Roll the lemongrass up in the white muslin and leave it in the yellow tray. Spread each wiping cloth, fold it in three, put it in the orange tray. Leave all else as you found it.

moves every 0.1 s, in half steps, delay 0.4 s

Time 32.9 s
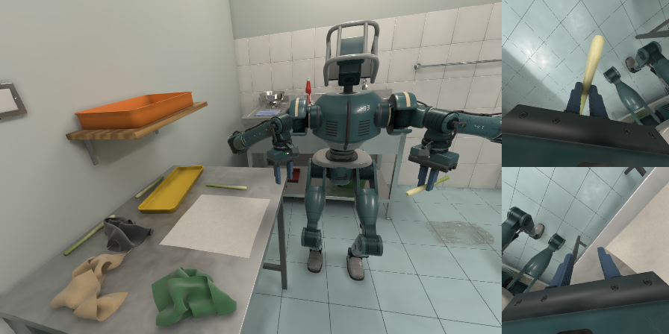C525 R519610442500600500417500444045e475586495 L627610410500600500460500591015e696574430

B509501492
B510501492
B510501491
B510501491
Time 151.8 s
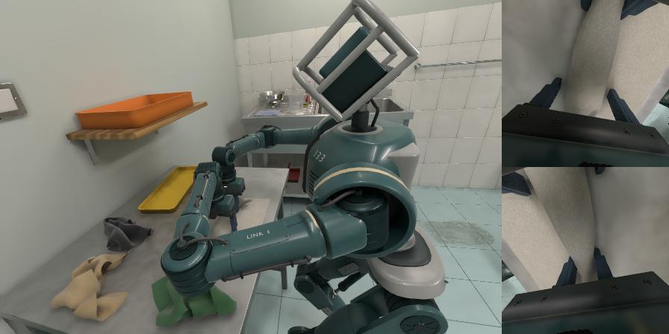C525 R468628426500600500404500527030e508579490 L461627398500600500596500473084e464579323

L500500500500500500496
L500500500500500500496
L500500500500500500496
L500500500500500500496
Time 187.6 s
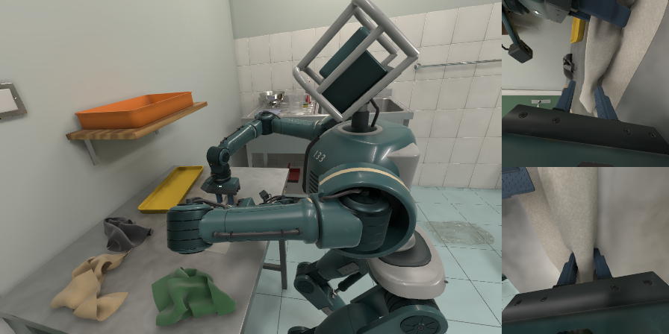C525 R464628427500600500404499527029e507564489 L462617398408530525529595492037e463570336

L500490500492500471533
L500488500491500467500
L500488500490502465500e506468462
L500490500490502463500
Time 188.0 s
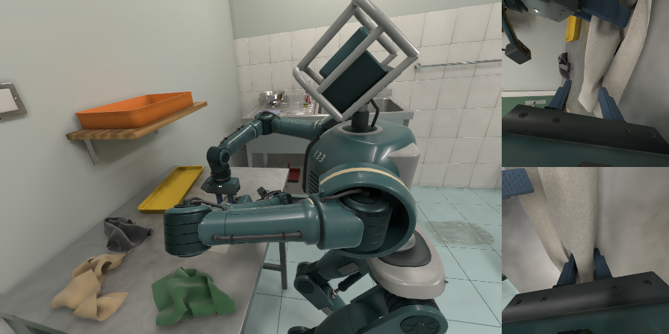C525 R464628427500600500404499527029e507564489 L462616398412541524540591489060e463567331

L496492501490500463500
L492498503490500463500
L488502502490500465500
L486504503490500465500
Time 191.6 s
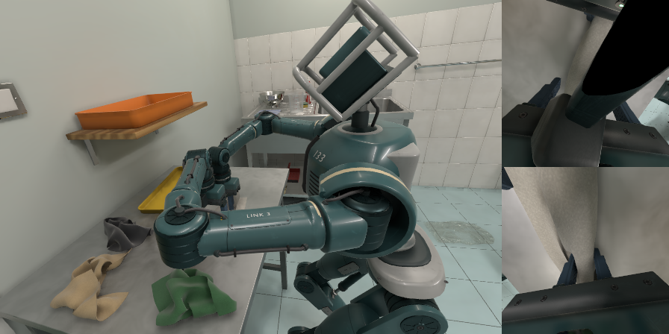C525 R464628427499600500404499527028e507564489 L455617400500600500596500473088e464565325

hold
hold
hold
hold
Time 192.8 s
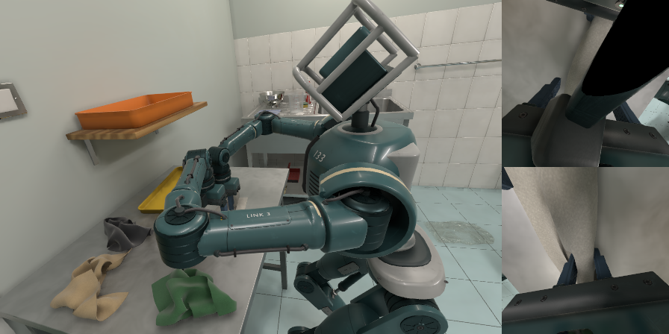C525 R464628427499600500404499527028e507564489 L455617400500600500596500473088e464565325

hold
hold
hold
hold
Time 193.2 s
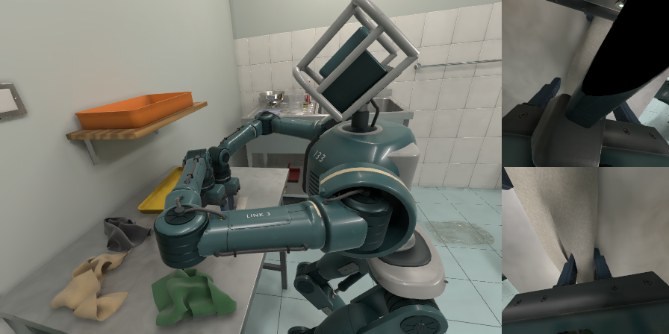C525 R464628427499600500404499527028e507564489 L455617400500600500596500473088e464565325

hold
hold
hold
L494496481e504490480
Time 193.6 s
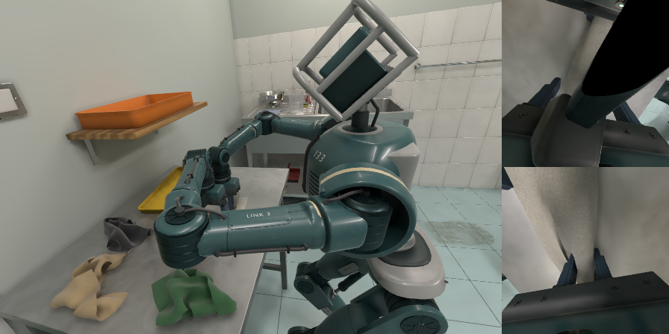C525 R464628427499600500404499527028e507564489 L455617400500600500596500473088e464565325

Re499494498 L487490462
L481486445503500501500
L479486439506500500500
L482496447514500497500
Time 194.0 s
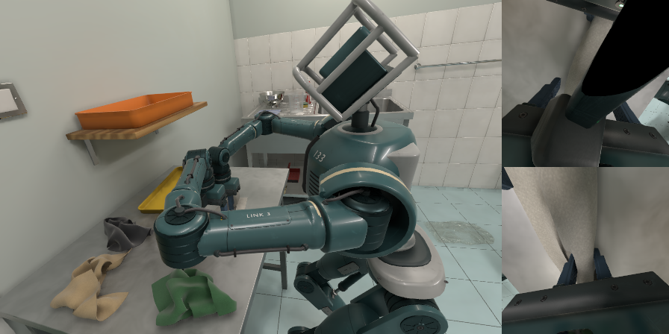C525 R464628427499600500404499527028e507564489 L455617400500600500596500473088e464564324

L486506458523500492500
L489512468528500490500
L490514472533500491500
L491514474533500491500
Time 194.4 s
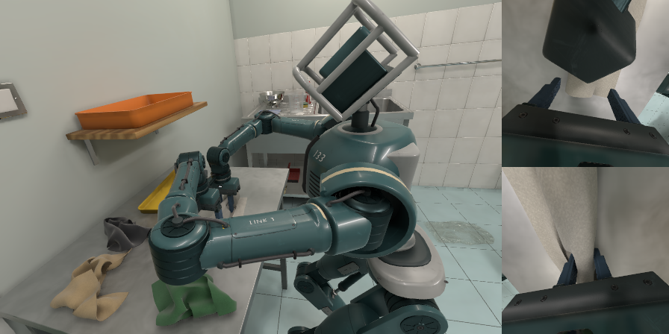C525 R464628427499600500404499527028e507563489 L451615388500600504596501473088e467564310

L491514474532500489500
L491512474530500490500
L492510475529500492500
L493508479523500494500
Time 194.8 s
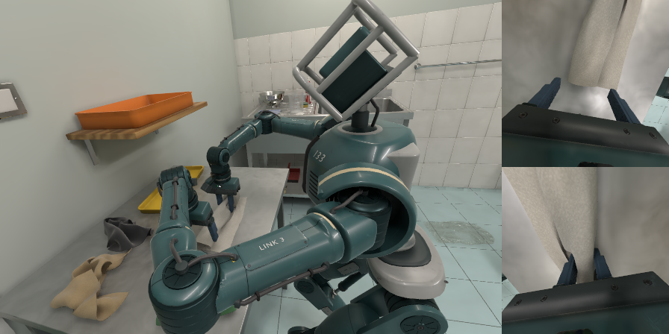C525 R464628427499600500404499527028e507563489 L449617381506597525596501473088e474571295

L495506485517500494500
L497504492509500497500
hold
hold
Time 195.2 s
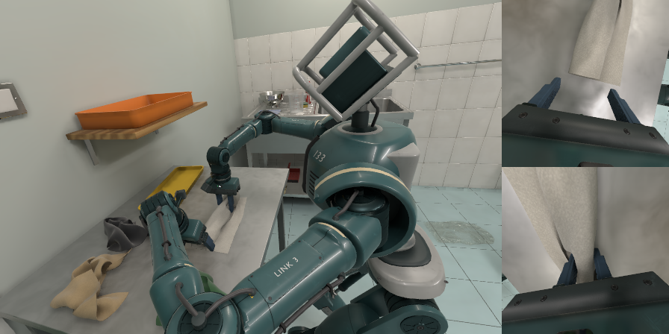C525 R464628427499600500404499527028e507563489 L447620376512588546596501473088e481576285

hold
hold
hold
hold
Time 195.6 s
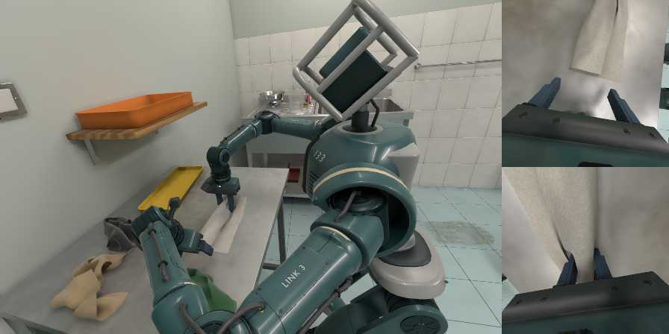C525 R464628427499600500404499527028e507563489 L447620374514585551596500473088e482577284

L502496506496500501510
L504494511491500503500
L505492515485500505500
L506492517480500505500
L507488521479500505500
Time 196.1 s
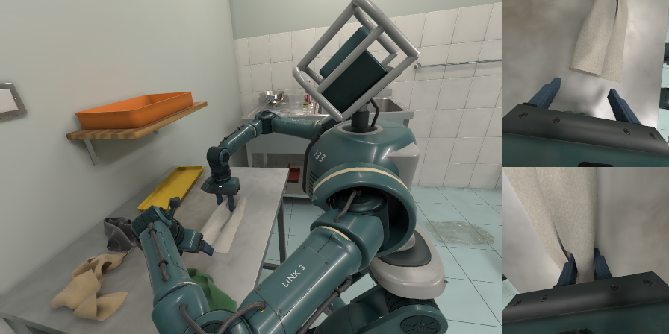C525 R464628427499600500404499527028e507563489 L447620374514585551596500473089e482577284

L508488525477500506500e471472539
L510488528475500507500
L510490530475500507500
L514496540477500506500
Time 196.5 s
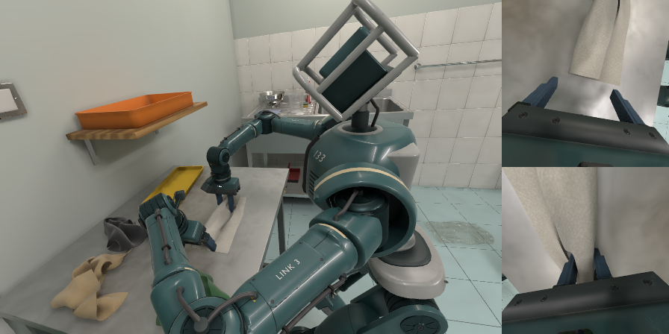C525 R464628427499600500404499527028e507563489 L448618377511591540596500473098e477574290

L516500547477500508500
L517504556477500508500
L515506556477500508500
L515512550479500505500
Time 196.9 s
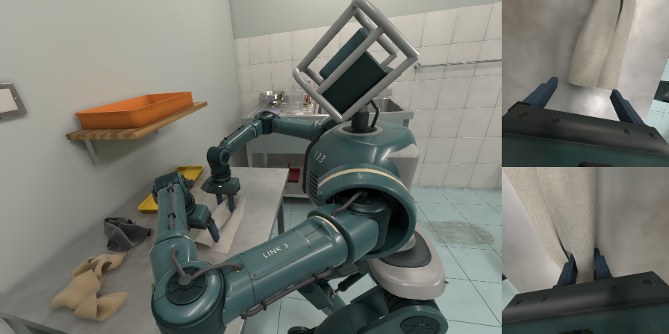C525 R464628427499600500404499527028e507563489 L450616384507597523596500473098e470568302

L514518540482500504500
L508530525
L504540511496502501500
L503538501e499512503
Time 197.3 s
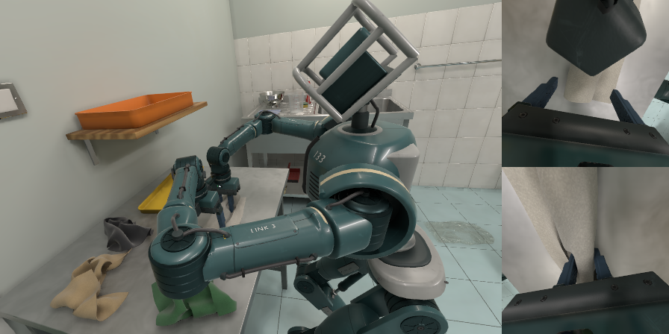C525 R464628427499600500404499527028e507563489 L453617395501600506596500473098e465565320

L502528499e500504500
L500516500e500504500
L500506500
hold
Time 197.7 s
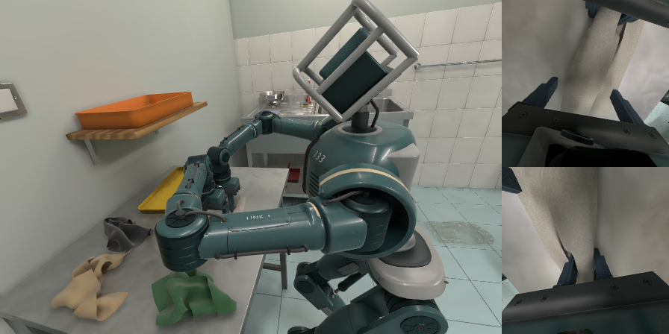C525 R464628427499600500404499527028e507563489 L455624400500600499596499473098e464568325

hold
hold
hold
L500500500500500500496
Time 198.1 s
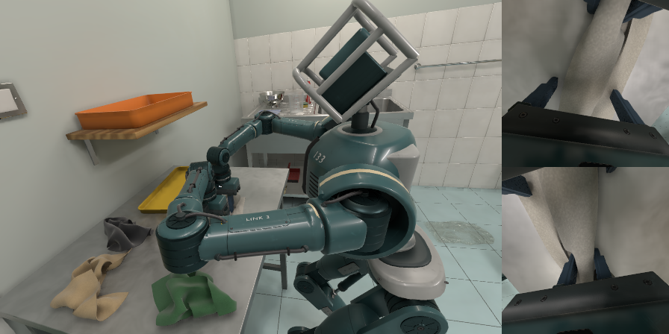C525 R463628427499600500404499527028e507563489 L455627400500600499596500472098e464568325

hold
L500500500500500500496
hold
L500500500500500500496
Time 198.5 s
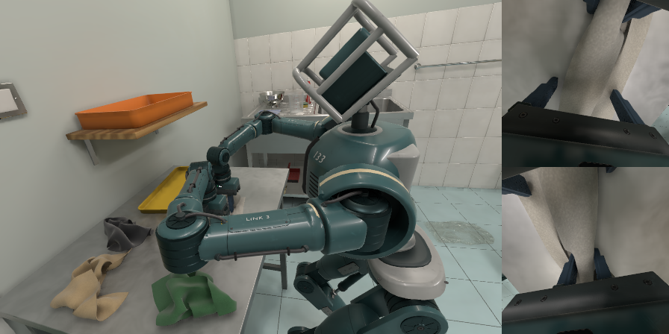C525 R464628427499600500404499527028e507563489 L455627400500600499596500472098e464568325

hold
L500500500500500500496
hold
L500500500500500500496
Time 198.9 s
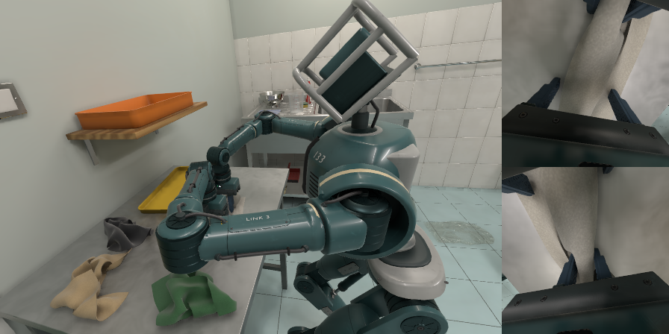C525 R464628427499600500404499527028e507563489 L455627400500600500596500472087e464568325

hold
L500500500500500500496
hold
L500500500500500500496
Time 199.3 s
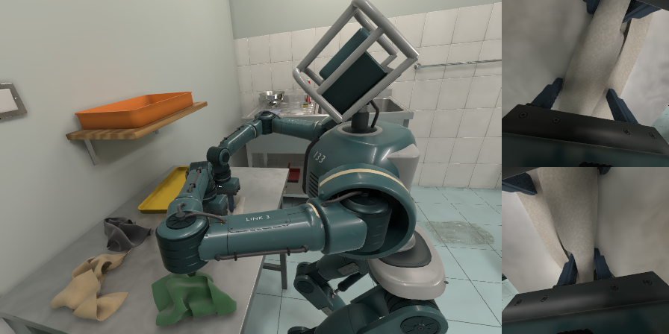C525 R464628427499600500404499527028e507563489 L455627400500600500596500472079e464568325

hold
L500500500500500500496
hold
L500500500500500500496
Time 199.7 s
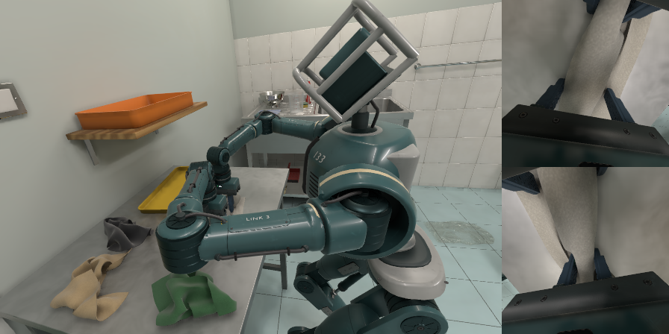C525 R464628427499600500404499527028e507563489 L455627400500600500596500472071e464568325

hold
L500500500500500500496
hold
L500500500500500500496
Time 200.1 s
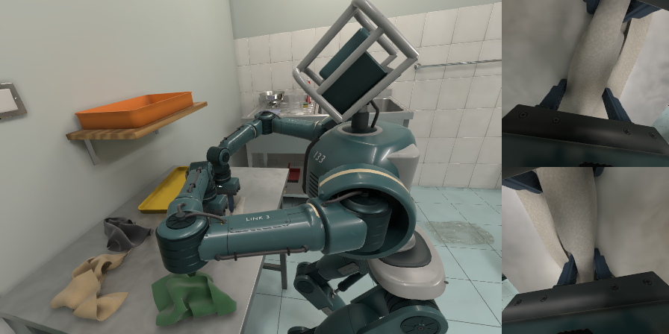C525 R464628427499600500404499527028e507563489 L455627400500600500596500472063e464568325

hold
L500500500500500500496
hold
L500500500500500500496
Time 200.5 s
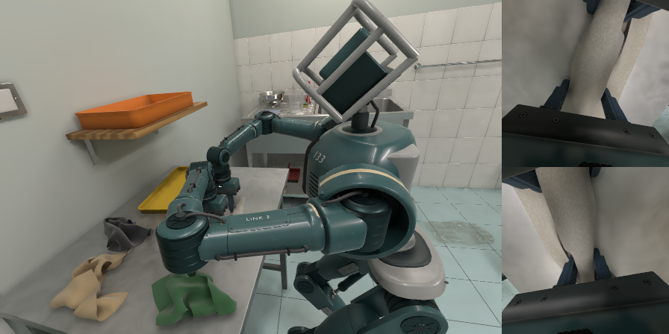C525 R464628427500600500404499527028e507563489 L455627400500600500596500472055e464568325

hold
L500502500500500500496
hold
L502502499500500500496
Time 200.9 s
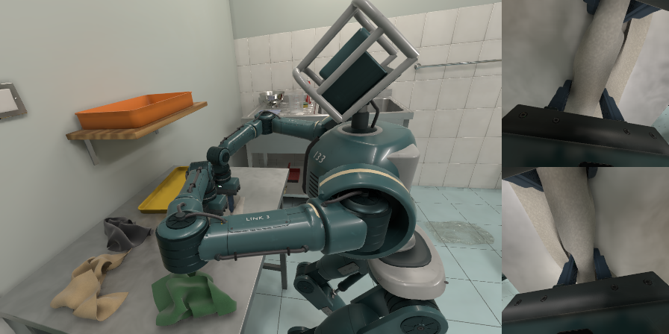C525 R464628427500600500404499527028e507563489 L455627400500600500596500472047e464568325

R498500501500500500500
L500500500500498500496
R500500500
L498500501500500500496
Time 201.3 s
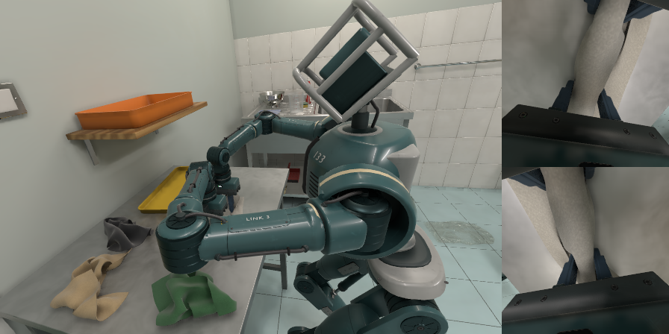C525 R464628427500600500404500527029e507563489 L455627400500600500596500472040e464568325

hold
L500500500500500500496
hold
hold
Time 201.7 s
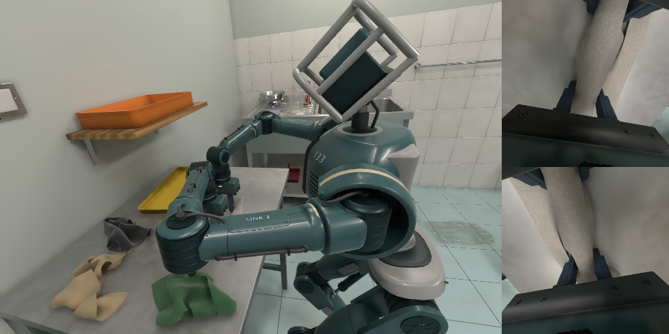C525 R463628427500600500404500527028e507563489 L455627400500600500596500473032e464568325

hold
hold
hold
hold
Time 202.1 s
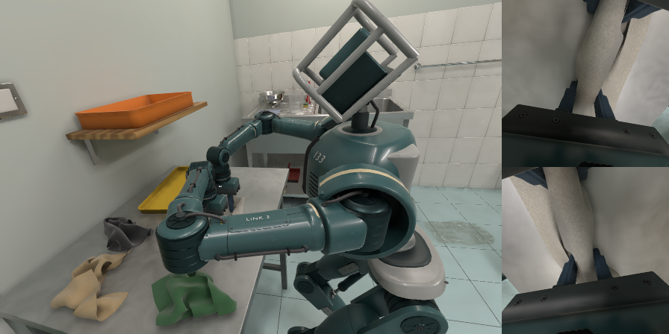C525 R463628427500600500404500527029e507563489 L455627400500600500596500473031e464568325

hold
hold
hold
hold
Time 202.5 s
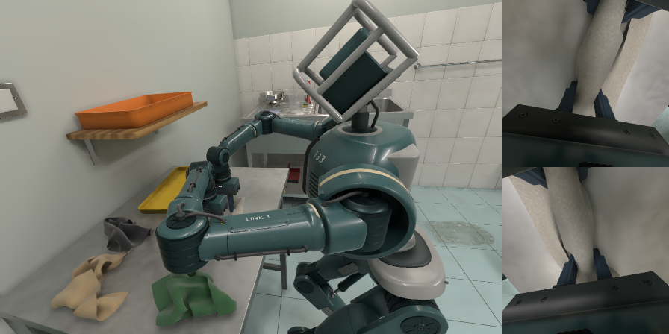C525 R463628427500600500404500527029e507563489 L455627400500600500596500473031e464568325

hold
hold
hold
hold
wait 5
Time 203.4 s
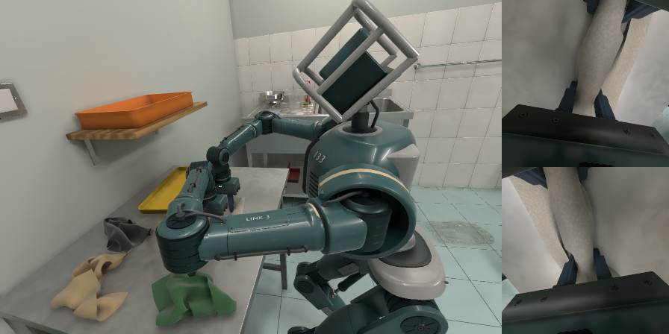C525 R463628427500600500404500527028e507563489 L455627400500600500596500473031e464568325

R500500500501500504500 L500502500501500504500
R498498501502500506500 L498500501503500508500
R498496501503500509500 L498500501503500509500
R498496501504500511500 L498500501503500509500
R498496501504500511500 L498498501504500511500
R498496501503500514500 L498498501505502513500
R498496501503500516500 L497496499505500515500
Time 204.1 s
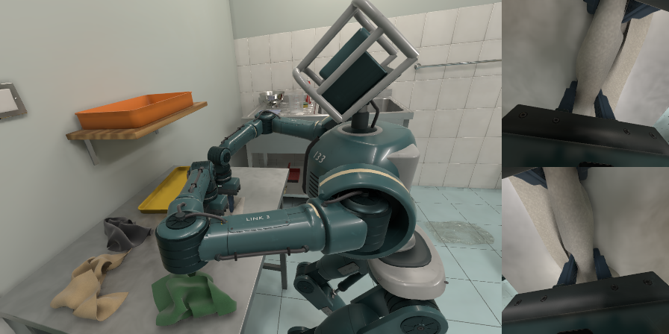C525 R463627427497600501404496527028e507563489 L455626400496600501596504473030e464568324

R498496501506500517500 L498496501506500517500
R496496501506500517500 L498496501506500519500
R498494501506500519500e506482504 L498494501506500519500
R498494501506500519500 L498494501506500519500
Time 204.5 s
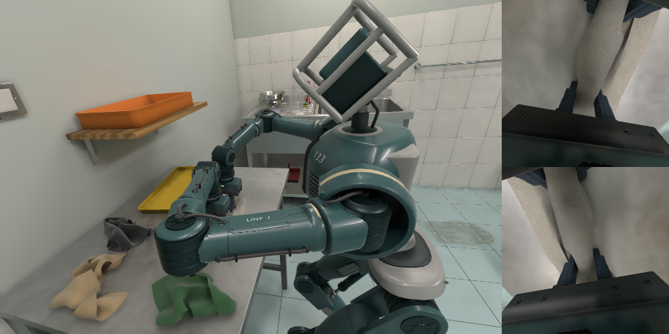C525 R463627427487599504405486527028e508561490 L455626400487599504595513473030e464567322

R498496501505500515500 L498496501505500515500
hold
L500498500501500502500
hold
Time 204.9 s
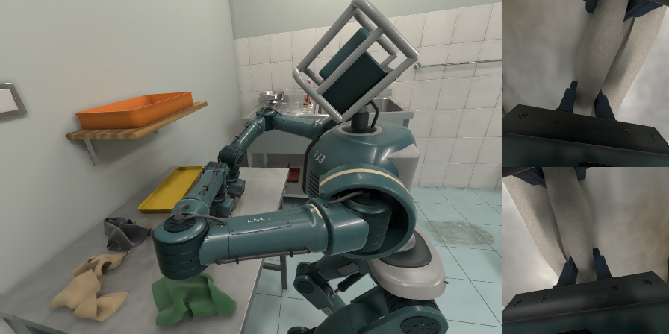C525 R462626427473596508407472526028e509558490 L454625400474596508593527474030e464566320

hold
L500500500
hold
hold
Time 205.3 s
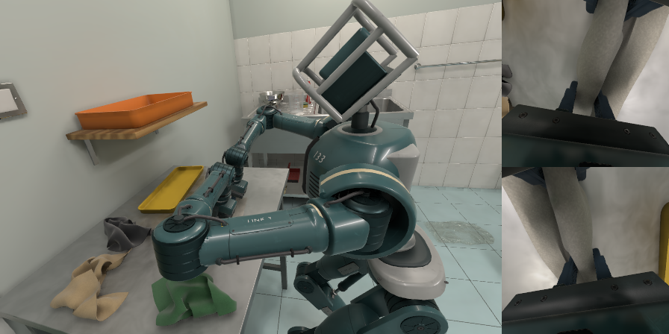C525 R462625428469595509409467525028e509558491 L454625400469594510591533474030e465566320

hold
hold
hold
hold
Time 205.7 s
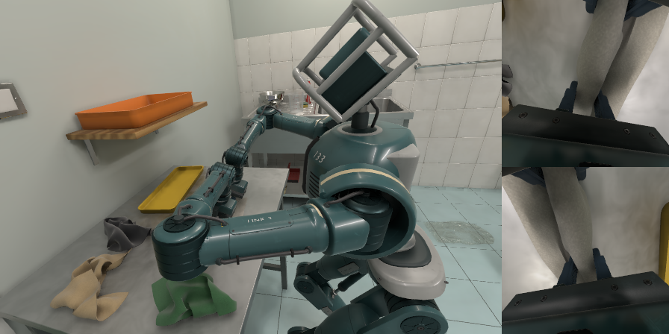C525 R462625427469595509409468525028e509558491 L454625400469594510591533474030e465566320

hold
hold
hold
hold
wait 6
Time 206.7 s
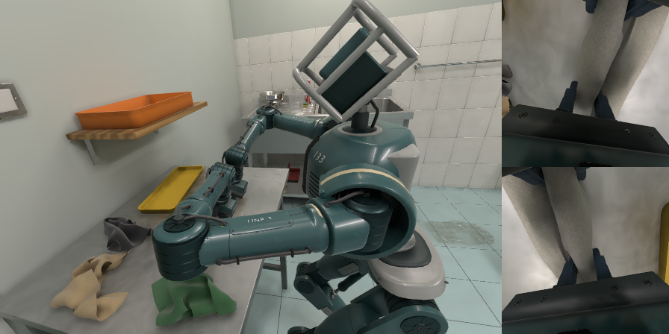C525 R462625427469595509409468525028e509558491 L454625400469595510591533474030e465566320

hold
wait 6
R500498500501500504500 L500498500501500504500
R500498500503500508500 L500498500503500508500
R498498501504500511500 L498498501504500511500
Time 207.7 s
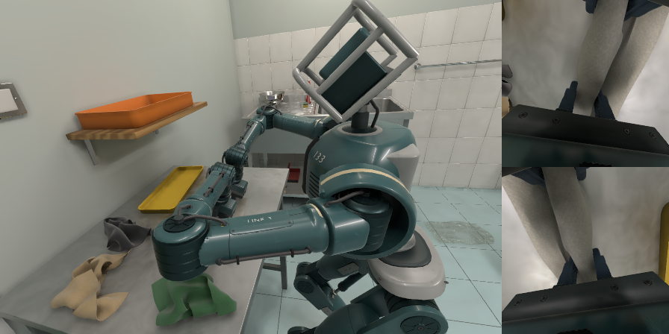C525 R462625427469595509409468525028e509558491 L454625400469595510591533474030e465566320

R498498501503500514500 L498496501504500511500
R498496501503500514500 L498496501503500514500
R498494501505500515500 L498496501503498516500
R498496501506500517500 L498496501504498518500
R498496501505500520500 L498494501506500519500
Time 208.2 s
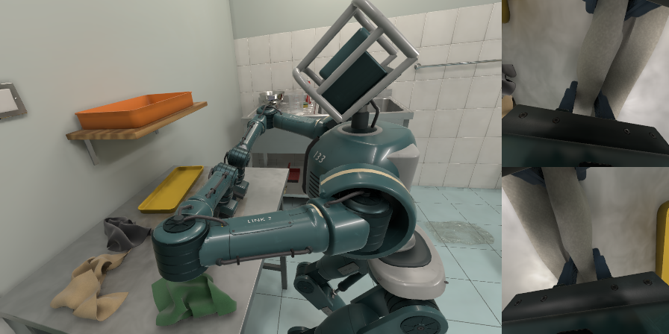C525 R462625428463592511411462525028e509558491 L454624400463592511589539475030e465566319

R499496503505500521500 L498494501507500521500
R498494501507502521500 L498494501505500521500
R498496501506502519500 L496496501505500520500
R498496501506500519500 L496496501506500519500
